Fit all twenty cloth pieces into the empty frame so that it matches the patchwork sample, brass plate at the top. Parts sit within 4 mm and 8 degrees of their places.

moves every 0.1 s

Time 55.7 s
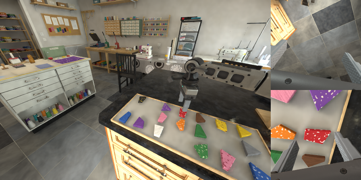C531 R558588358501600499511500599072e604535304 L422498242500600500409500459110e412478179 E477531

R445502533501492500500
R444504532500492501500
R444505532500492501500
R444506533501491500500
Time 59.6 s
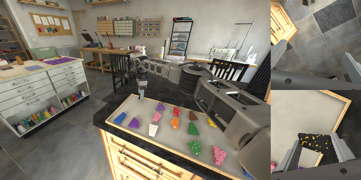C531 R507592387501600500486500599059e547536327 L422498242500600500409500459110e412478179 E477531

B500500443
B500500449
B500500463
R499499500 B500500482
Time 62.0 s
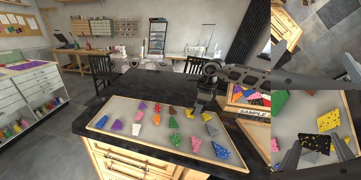C531 R575586343501600501548499588059e617536284 L422498242500600500409500459110e412478179 E477531

R554500464499515500500e519507444 Le500500500
R554500464500515500500e513509445
R554500464500515500500e508509447
R554501464499515500500
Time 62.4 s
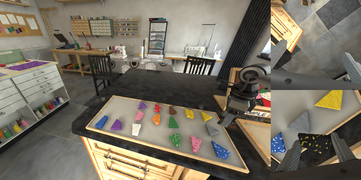C531 R599586328500600501567499575059e624540260 L422498242500600500409500459110e412478179 E477531

R554502464499515500500
R554504464500515499500e497502455
R554505465500515499500e495503461
R554506465500515500500e493504465
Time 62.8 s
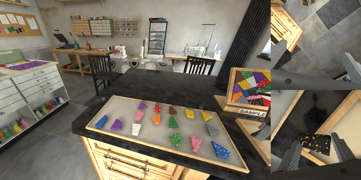C531 R623587313500600501582499557059e623541241 L422498242500600500409500459110e412478179 E477531

R553507465500514500500e493504471
R549509468500513499500e494502478
R542509473500511499500e496501486
R529509481500508499500e497501491
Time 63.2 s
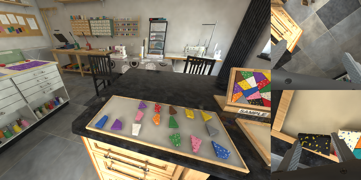C531 R644591299500600501591499541059e621542231 L422498242500600500409500459110e412478179 E477531

R517510488500505500500e498503495
R508506495
hold
R500500500499500499500
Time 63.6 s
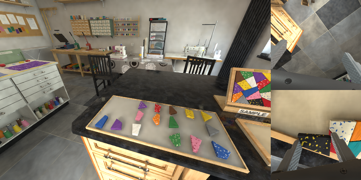C531 R649594296500600501593499536059e620543229 L422498242500600500409500459110e412478179 E477531

hold
R500500500500500500500
hold
R499503501
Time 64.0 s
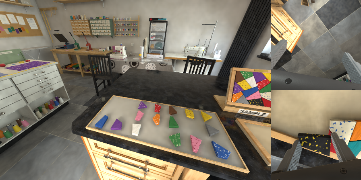C531 R649594296501600500593499536059e620543229 L422498242500600500409500459110e412478179 E477531

R499505501
R499506501
R500506500
R501506499
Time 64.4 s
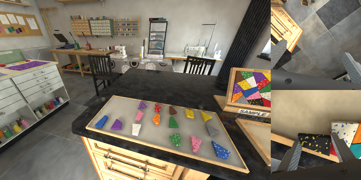C531 R649596296501600500593499536059e620543229 L422498242500600500409500459110e412478179 E477531

R502505499
hold
hold
hold
R500500500500500500510
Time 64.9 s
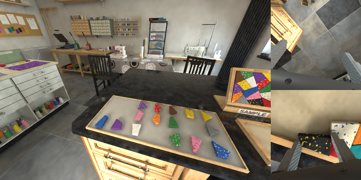C531 R649597296501600500593499536059e620543229 L422498242500600500409500459110e412478179 E477531

R500500499500500500507
hold
hold
R500496500
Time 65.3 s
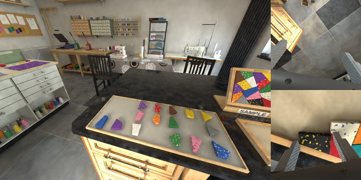C531 R649597296501600500593499536066e620543229 L422498242500600500409500459110e412478179 E477531

R500489500
R496485501
R490484502500499500500e500500500
R480486504500496500500e499500497
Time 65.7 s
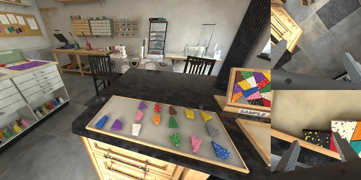C531 R647592296501600500593499537066e620542229 L422498242500600500409500459110e412478179 E477531

R467489506500494500500e499499497
R455492508500492500514e499498497
R446494510500490500500
R442497511500490501500e502500506
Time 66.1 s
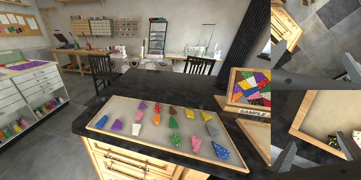C531 R629588299501600501588498548080e620541228 L422498242500600500409500459110e412478179 E477531

R441499511500490501500e503504511
R441500511500489501500e505501515
R440500511500489500500e507498522
R440501511499489500500e508501532
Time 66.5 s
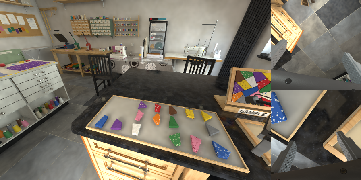C531 R603587304501600501579498561080e622541234 L422498242500600500409500459110e412478180 E477531

R441500512500489501500
R441502512500489501500
R440505510499489501500
R444507510500490501500
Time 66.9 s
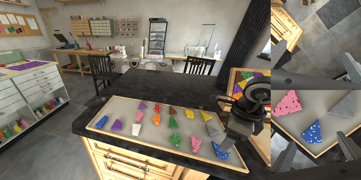C531 R578589308501600500568499573080e624540254 L422499242500600500409500459110e412478179 E477531

R450509510500491501500
R461511508500493501500
R474513505500496501500
R486510502500498501500
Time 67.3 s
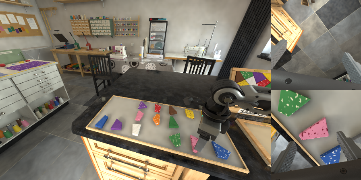C531 R561593311501600500560499580080e622537273 L422499242500600500409500459110e412478179 E477531

R495505501
hold
hold
hold
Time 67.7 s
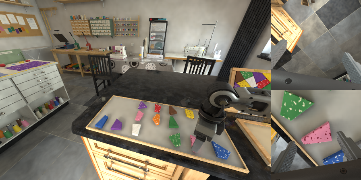C531 R559595311500600500560500580080e621537274 L422499242500600500409500459110e412478179 E477531

R500507500
R500513499
R500513499
R500508500
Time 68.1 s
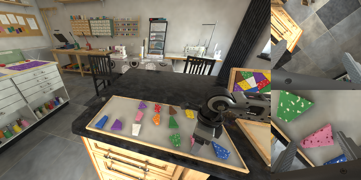C531 R559599311500600500560500580080e621537275 L422499242500600500409500459110e412478179 E477531

hold
R500501500
R500500500500500500481
hold
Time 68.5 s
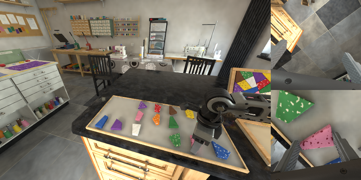C531 R559600311500600500560500580065e621537275 L422499242500600500409500459110e412478179 E477531

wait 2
R500499500500500500493
R500494500500500500504
R500488500e499504498
R500484500
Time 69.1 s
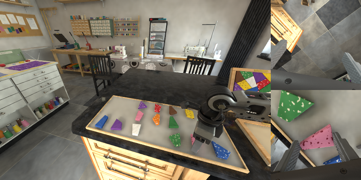C531 R559597311500600500560500580066e621537274 L422498242500600500409500459110e412478179 E477531

R500484500
R500490500
hold
R500500500
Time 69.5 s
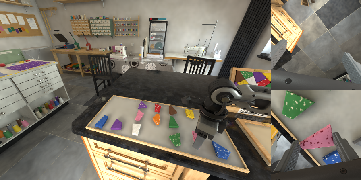C531 R559592311500600500560500580066e621538274 L422498242500600500409500459110e412478179 E477531

hold
R501499500
R507493499500502500500
R516487498500504500500
R531487497500508500500
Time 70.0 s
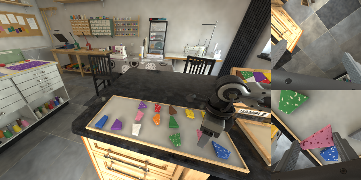C531 R564589310500600500563500578066e622538270 L422498242500600500409500459110e412478179 E477531

R545490496500512499500
R557493494500515499500e503509447
R564496493500516500500e499510446
R566498492500517500500e496507451
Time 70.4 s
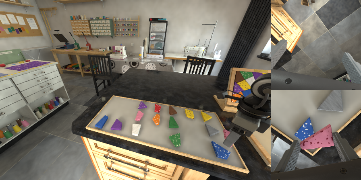C531 R589586308500600500579500561066e624541248 L422499242500600500409500459110e411478179 E477531

R567500492500518499500
R567500493500518499500e495489469
R568500494500517499500e496487478
R568501494500517499500e497494488
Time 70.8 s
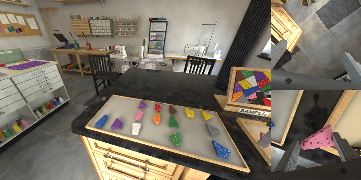C531 R618585305500600500592500539066e622538234 L422497242500600500409500459110e412478180 E477531

R567504494500517499500e498499494
R561509494500516499500e500502501
R552512496500514499500
R537515497500509499500
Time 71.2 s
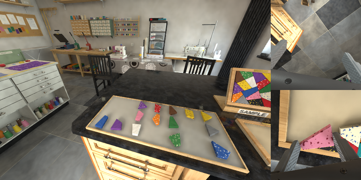C531 R643590303500600500599500517066e622540234 L422499242500600500409500459110e411478179 E477531

R522516499500505499500
R510511500500503499500
hold
R500500501
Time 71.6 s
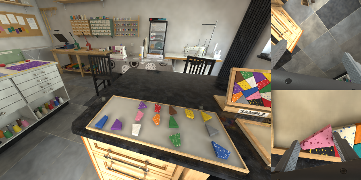C531 R647594303500600500599500513066e622540235 L422499242500600500409500459110e412478179 E477531

hold
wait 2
R500503500
R499506501
R499506501
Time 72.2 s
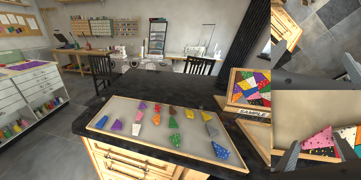C531 R647595303500600500599500514066e622540235 L422499242500600500409500459110e412478179 E477531

R500506500
R501505499
R502504498
R501502499
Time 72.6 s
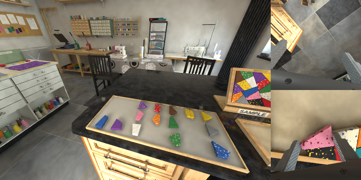C531 R647597303500600500599500514066e622540235 L422499242500600500409500459110e412478179 E477531

R500501500
hold
hold
R500500500501500500510
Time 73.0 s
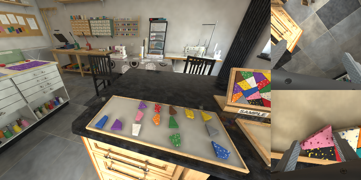C531 R647598303500600500599500514066e622540235 L422499242500600500409500459110e412478179 E477531

R500500500501500500507
R500500500500500500500
hold
R500499500
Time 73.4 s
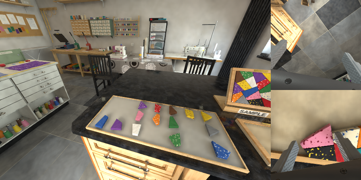C531 R647598303500600500599499514073e622541235 L422499242500600500409500459110e412478179 E477531

R500493500
R499486500e500500500
R494484502500501500500
R487485505500502500500
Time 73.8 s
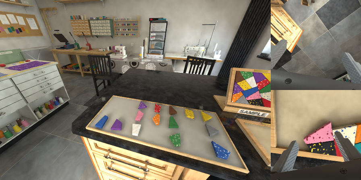C531 R645592303500600501599499513073e622540235 L422499242500600500409500459110e411478179 E477531

R475489511500505500500
R464492517500507500493
R455495521500509500500e503500512
R449497523500510500500e504501518
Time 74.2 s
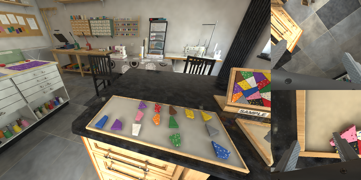C531 R629588311501600501600499501066e623539237 L422498242500600500409500459110e412478179 E477531

R446499524500511500500e504501523
R446500524500511501500e504500528
R446501524500511501500e503500533
R447503523500511501500
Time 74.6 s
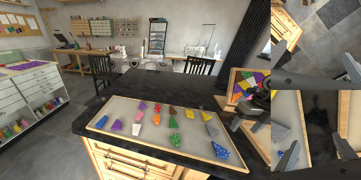C531 R605589321501600500599499485066e624539249 L422499242500600500409500459110e412478179 E477531

R451505522500510500500
R458509518500508500500
R471511513500506501500
R483512508501504501500
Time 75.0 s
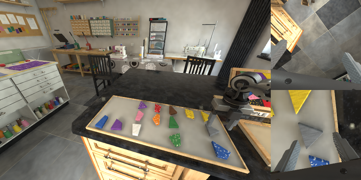C531 R589593327501600500597499474066e624538263 L422499242500600500409500459110e412478179 E477531

R492508504
hold
hold
hold
R501507500
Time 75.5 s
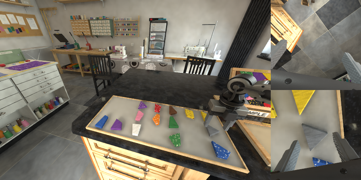C531 R588594328501600501596500474066e623538265 L422499242500600500409500459110e412478179 E477531

R502514500
R502513499
R500508500
R499504500
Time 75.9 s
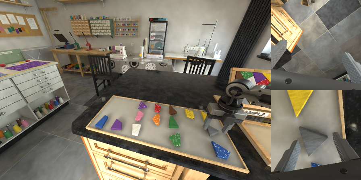C531 R588599328500600501596500474066e623537265 L422499242500600500409500459110e411478179 E477531

hold
hold
R501500500500500500480
hold
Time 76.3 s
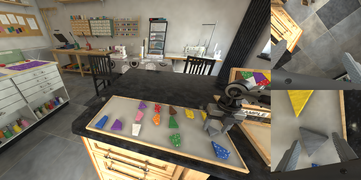C531 R588600328501600501596500474049e623537265 L422499242500600500409500459110e412478179 E477531

R500500500
hold
R500499500499500500496
R500493500
R500487500500500500500
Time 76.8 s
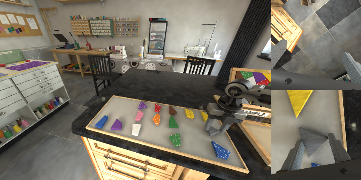C531 R588599328501600500596499474049e623537265 L422499242500600500409500459110e412478179 E477531

R499484500
R500485500e500504499
R500490500
hold
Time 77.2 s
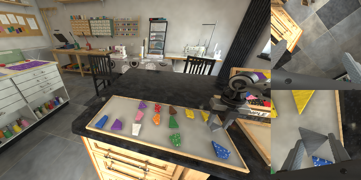C531 R588592328500600500596500474049e624538265 L422498242500600500409500459110e412478179 E477531

hold
hold
R504496498500497500500
R509491495500492500500
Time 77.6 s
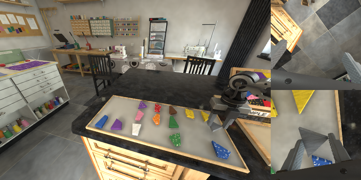C531 R589591327501600500597500475049e624538264 L422498242500600500409500459110e412478179 E477531

R516491490500484500500
R523493486500477500500
R530495482500471500500e501504470
R534497479499467500500e500505469
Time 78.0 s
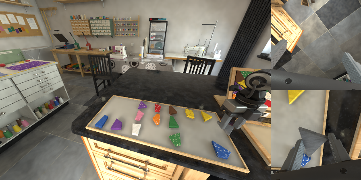C531 R598588322500600501600500507049e624539254 L422498242500600500409500459110e412478179 E477531

R535499478499465499500
R536500479500464499500
R536500479500465500500e496502473
R535500479500465500500e495504475
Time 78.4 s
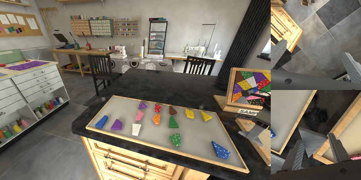C531 R614588313500600500583500556049e624540241 L422499242500600500409500459110e412478179 E477531

R535501479500464499500e495501477 Le501501500
R535504479499465499500e495500479
R532506480499468500500
R527508484500473500500
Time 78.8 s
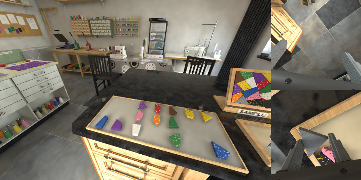C531 R629590304500600500545500589049e621541232 L422499242500600500409500459110e411478179 E477531

R519511489500481499500
R511511493500488499500
R505507497500494500500
hold
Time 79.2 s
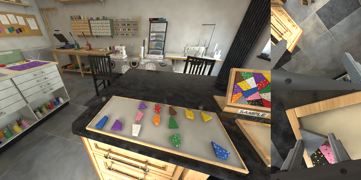C531 R635594301501600500526499597049e621541229 L422499242500600500409500459110e411478179 E477531

R500500500
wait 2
R500502500
R500505500
R500506501
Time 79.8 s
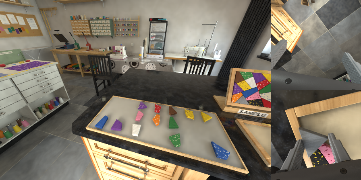C531 R635595301500600500526499597049e621541230 L422499242500600500409500459110e411478179 E477531

R500506500e500505500
R500507500
R501508499
hold
